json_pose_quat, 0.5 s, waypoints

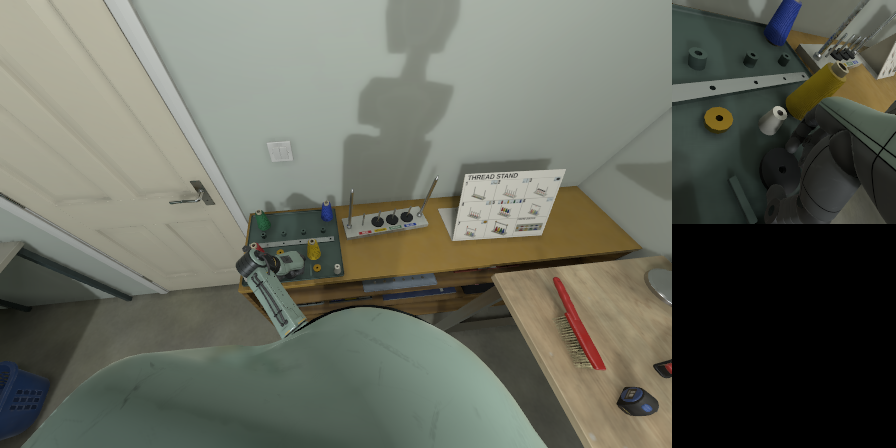R 373 354 12, -6 5 -100, 87 -49 -8, 29, tips 20 23 137, 21 90 137, 8 53 85, -13 49 75. Base. Head 24 54. Camera 97 29 866, 54 24 -81, 41 -91 0
{"arm": {"position": [0.373, 0.354, 0.012], "rotation": [0.036, -0.863, -0.503, 0.014], "gripper": 0.029, "thumb": [0.020, 0.023, 0.137], "index": [0.021, 0.090, 0.137], "middle": [0.008, 0.053, 0.085], "ring": [-0.013, 0.049, 0.075]}, "base": [0.000, 0.000, 0.000], "head": [0.420, 0.937]}

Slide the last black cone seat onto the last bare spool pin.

{"arm": {"position": [0.371, 0.353, 0.006], "rotation": [0.039, -0.862, -0.504, 0.020], "thumb": [0.021, 0.024, 0.136], "index": [0.021, 0.089, 0.136], "middle": [0.008, 0.053, 0.081], "ring": [-0.013, 0.050, 0.072]}}
